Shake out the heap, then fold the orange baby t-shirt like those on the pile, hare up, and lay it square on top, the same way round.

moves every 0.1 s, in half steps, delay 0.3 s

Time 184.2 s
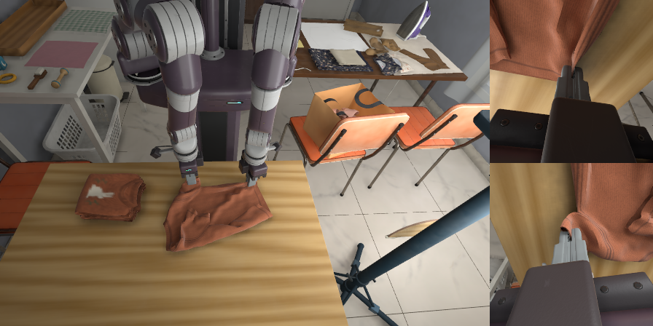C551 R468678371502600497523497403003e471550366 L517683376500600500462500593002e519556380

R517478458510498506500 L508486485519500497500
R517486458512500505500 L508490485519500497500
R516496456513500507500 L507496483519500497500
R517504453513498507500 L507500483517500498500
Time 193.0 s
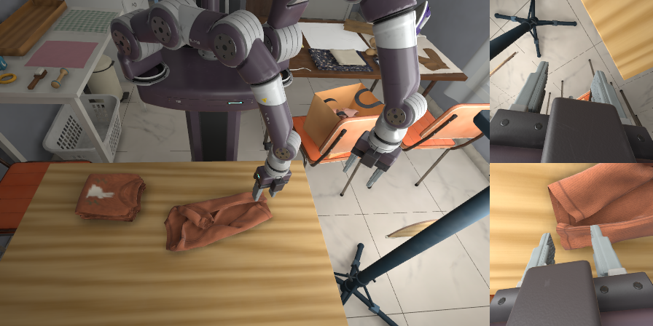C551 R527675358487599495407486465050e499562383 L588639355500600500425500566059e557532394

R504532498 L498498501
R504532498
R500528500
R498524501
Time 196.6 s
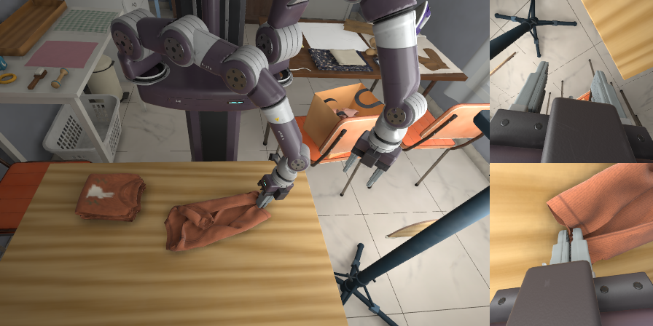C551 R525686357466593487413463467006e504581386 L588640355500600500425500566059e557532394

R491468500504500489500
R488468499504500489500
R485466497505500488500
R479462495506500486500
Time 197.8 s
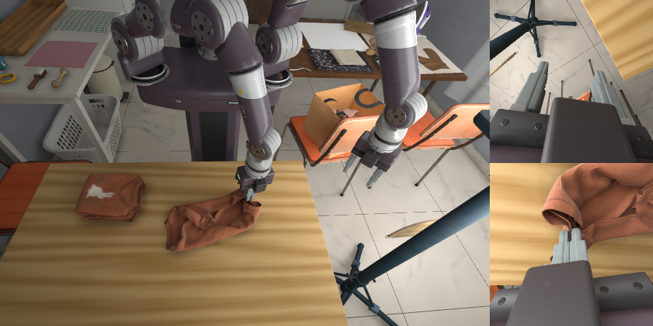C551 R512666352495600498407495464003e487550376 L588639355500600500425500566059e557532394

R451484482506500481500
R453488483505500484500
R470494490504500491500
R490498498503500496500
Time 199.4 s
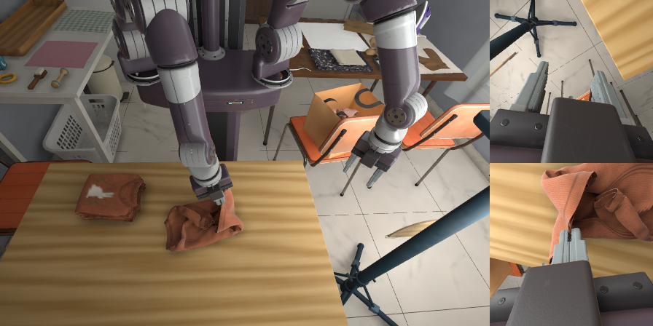C551 R490660344525596509410526466003e464543366 L588639355500600500425500566059e557532394

R458506488504500487500
R456512489504502487500
R458516488504502487500
R461520489505500488500
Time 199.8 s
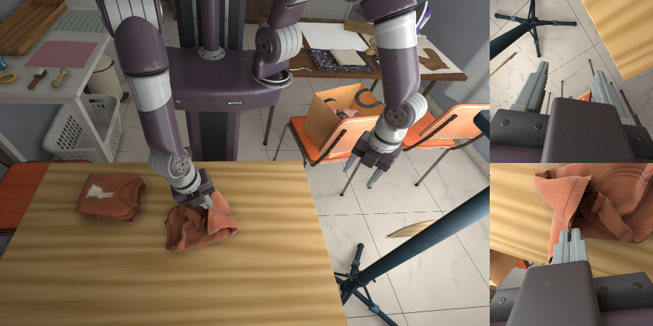C551 R482661341534593513413536467003e454545362 L588639355500600500425500566059e557532394

R463522490505500488500
R468522489504500489500
R470522490504500489500
R472524494502500490500
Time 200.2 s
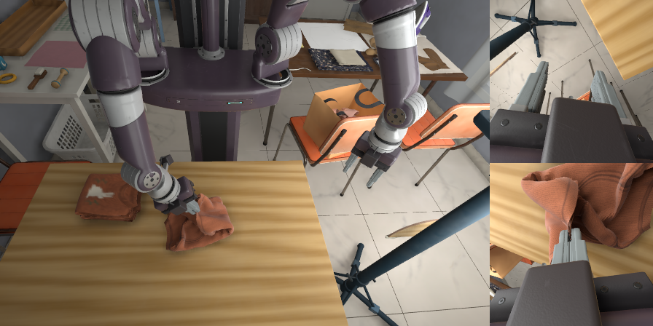C551 R474666338542589517417546469003e445551357 L588639355500600500425500566059e557532394

R474526493503500492500
R477528494503500492500
R482526496503502492500
R487516497
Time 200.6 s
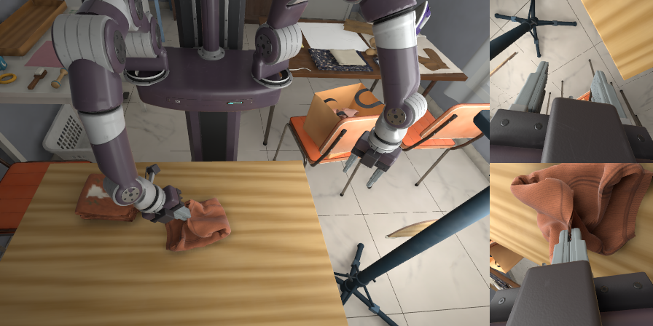C551 R468672336548586519420552470003e439558353 L588639355500600500425500566059e557532394

hold
hold
hold
R496504500
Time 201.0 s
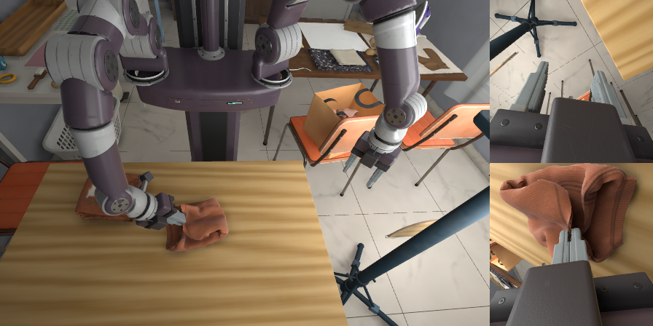C551 R466675335551584519421554471003e436563352 L588639355500600500425500566059e557532394

R493512499501498497500
R490516498
R490514498501500497500
R492512497501502497500
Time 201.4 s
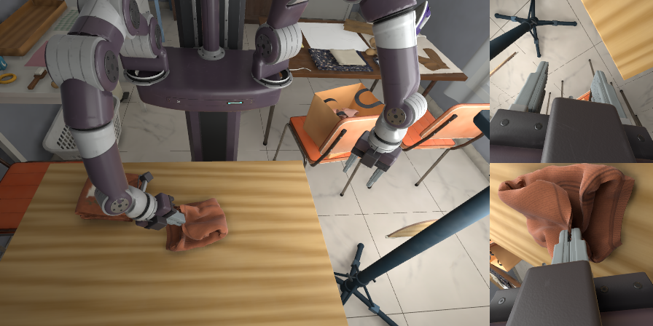C551 R465676335551584520422555470003e435565351 L588639355500600500425500566059e557532394

R490514498
R490514498499500498500
R490512498501500497500
R494508501501500497500
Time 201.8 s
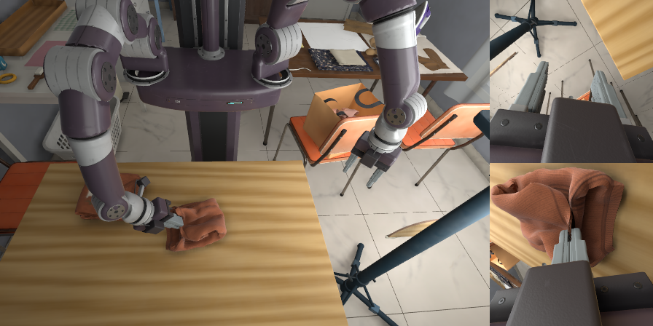C551 R464679334552583520422556471003e433569350 L588639355500600500425500566059e557532394

hold
hold
hold
hold
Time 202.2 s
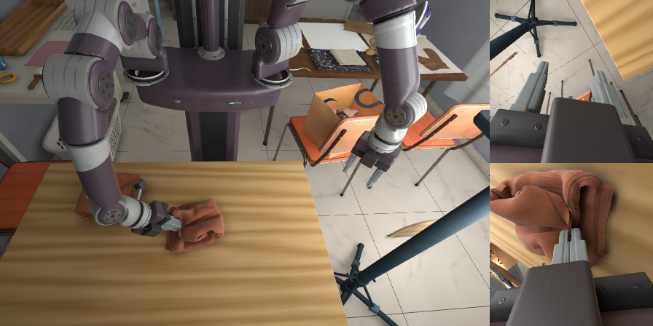C551 R462681334553582521423557471003e432571349 L588639355500600500425500566059e557532394

R499498503500500500510
R498496501500500500520
R500494500499500503500
R501494502497500504507
R499492503497500504500
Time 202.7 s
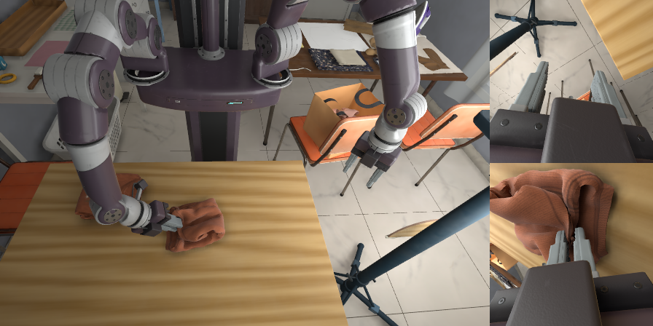C551 R462681334553582521423557471023e432571349 L588639355500600500425500566059e557532394

R498490501499500503504
R496488500498500505500
R492484497496500509503
R488480495495500512500
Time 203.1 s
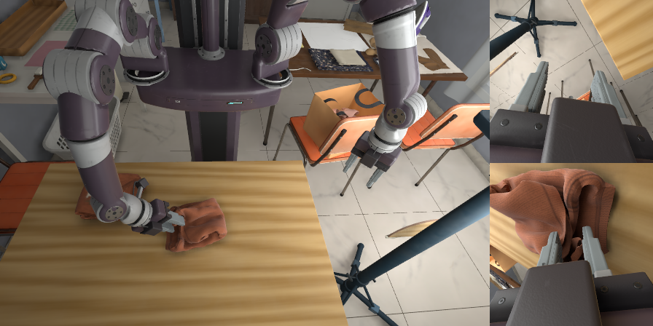C551 R462680334551584520422555471034e433569350 L588639355500600500425500566059e557532394

R486476494496500513503
R486474494494500514500
R489474496495498516500
R495474498495498516500
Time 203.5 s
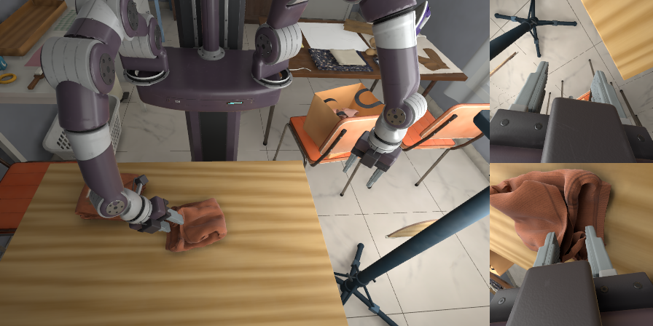C551 R460676332544588517418547469040e434563351 L588639355500600500425500566059e557532394

R499474498495500516505
R502474499495500516500
R504474500493500517500
R507474501493500517500
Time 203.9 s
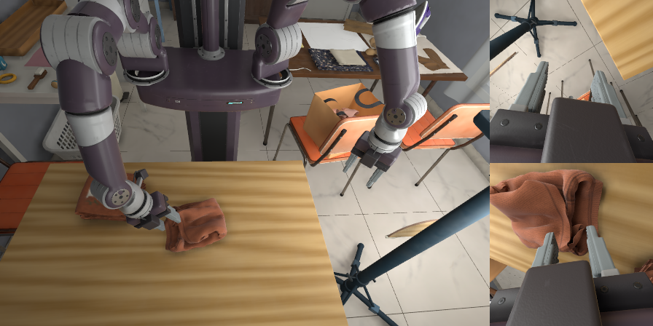C551 R459670331532594512412534467045e438555354 L588639355500600500425500566059e557532394

R510474502493500517505
R513472503493500517500
R513472503493498517500
R508482503496498511500
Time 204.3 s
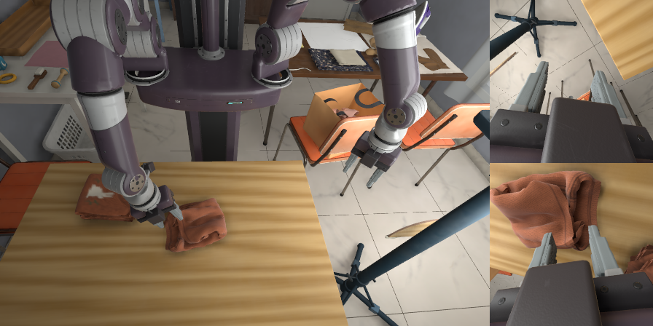C551 R461666331521597508409523466050e444548357 L588639355500600500425500566059e557532394

hold
R498500501500500500500
hold
R498500501500498500500
